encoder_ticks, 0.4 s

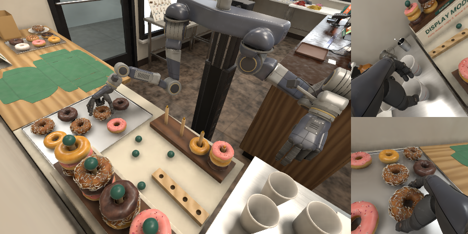R joints -31 19 58 102 3 -70 18, 537 -274 33, 31 40 -87, 78 -62 0, 86, tips 15 -3 124, 23 100 126, 6 97 125, -10 40 61, -21 40 55. L joints 98 76 -53 100 84 -91 -5, 375 485 258, 0 0 -100, -100 0 0, 39, tips 15 -20 125, 24 -74 125, 6 -74 125, -10 -40 66, -21 -39 59. Torso joints 582. Base. Camera 868 415 689, -60 -42 -68, -64 76 9
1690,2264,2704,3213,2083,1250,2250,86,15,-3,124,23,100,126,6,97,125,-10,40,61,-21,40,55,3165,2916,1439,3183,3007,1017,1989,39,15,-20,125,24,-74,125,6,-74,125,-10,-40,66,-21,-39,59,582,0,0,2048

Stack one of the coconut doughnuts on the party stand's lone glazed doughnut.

1609,2283,2656,3335,1986,1138,2361,70,15,4,125,23,99,126,6,92,125,-11,41,58,-21,41,52,3166,2916,1440,3183,3007,1017,1989,39,15,-20,125,24,-74,125,6,-74,125,-10,-40,66,-22,-39,59,582,0,0,2048
